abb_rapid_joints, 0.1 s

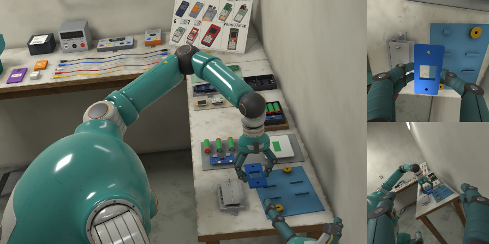R joints 36 60 43 101 -47 86 -106, 442 -342 282, 31 95 -7, 85 -31 -42, 126, tips 0 -75 146, 12 74 147, -12 74 147. L joints 131 54 -91 103 -74 80 65, 490 68 81, 0 0 -100, 99 -17 0, 46, tips 0 31 145, 12 -32 146, -12 -32 146. Torso joints 358. Base. Camera 100 -1040 995, 15 84 -52, 97 -24 -11
T_ROB_R: MoveAbsJ [36.0,60.2,43.3,101.0,-46.7,85.5,-106.5], vmax, fine, tool0;
T_ROB_R: g_MoveTo 126.1;
T_ROB_R: Set_thumb [0.0,-74.9,145.6];
T_ROB_R: Set_index [11.5,73.6,146.7];
T_ROB_R: Set_middle [-11.5,73.6,146.7];
T_ROB_L: MoveAbsJ [131.0,54.5,-90.7,103.2,-74.2,79.9,64.7], vmax, fine, tool0;
T_ROB_L: g_MoveTo 46.2;
T_ROB_L: Set_thumb [0.0,31.5,144.9];
T_ROB_L: Set_index [11.5,-31.7,146.4];
T_ROB_L: Set_middle [-11.5,-31.9,146.3];
Set_torso [358.0];
Set_base [0.0,0.0,0.0];

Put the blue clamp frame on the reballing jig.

T_ROB_L: MoveAbsJ [131.5,57.9,-89.7,114.1,-74.3,78.8,71.2], vmax, fine, tool0;
T_ROB_L: g_MoveTo 31.3;
T_ROB_L: Set_thumb [0.0,9.7,138.9];
T_ROB_L: Set_index [11.5,-13.9,142.4];
T_ROB_L: Set_middle [-11.5,-14.2,142.3];
Set_base [-0.1,0.1,0.0];
